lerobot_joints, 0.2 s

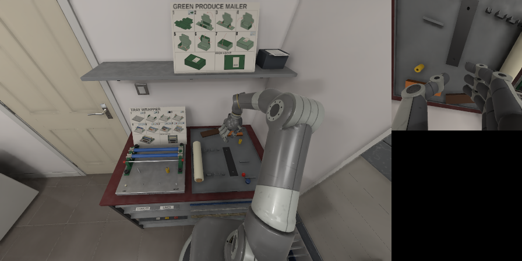R joints 17 40 22 85 -31 70 -126, 673 -3 153, -3 6 -100, -39 92 7, 33, tips 0 -29 176, 30 26 178, 0 27 178, -30 27 178. Torso joints 763. Base. Camera 22 164 816, 72 7 -69, 10 -99 0
{"j1.pos": 16.5, "j2.pos": 39.8, "j3.pos": 21.6, "j4.pos": 84.8, "j5.pos": -31.1, "j6.pos": 70.1, "j7.pos": -125.6, "grip.pos": 22, "thumb_x.pos": 0.0, "thumb_y.pos": -28.8, "thumb_z.pos": 175.6, "index_x.pos": 30.3, "index_y.pos": 26.3, "index_z.pos": 177.8, "middle_x.pos": 0.0, "middle_y.pos": 27.4, "middle_z.pos": 178.2, "ring_x.pos": -30.3, "ring_y.pos": 26.8, "ring_z.pos": 178.1, "t1.pos": 762.8, "forward.pos": 0.0, "left.pos": 0.0, "turn_left.pos": 0.0}

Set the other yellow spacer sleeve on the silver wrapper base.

{"j1.pos": 17.9, "j2.pos": 43.8, "j3.pos": 19.9, "j4.pos": 77.9, "j5.pos": -32.8, "j6.pos": 72.7, "j7.pos": -128.6, "grip.pos": 22, "thumb_x.pos": 0.0, "thumb_y.pos": -29.0, "thumb_z.pos": 175.5, "index_x.pos": 30.3, "index_y.pos": 26.0, "index_z.pos": 177.7, "middle_x.pos": 0.0, "middle_y.pos": 27.5, "middle_z.pos": 178.1, "ring_x.pos": -30.3, "ring_y.pos": 26.7, "ring_z.pos": 178.2, "t1.pos": 762.8, "forward.pos": 0.0, "left.pos": 0.0, "turn_left.pos": 0.0}
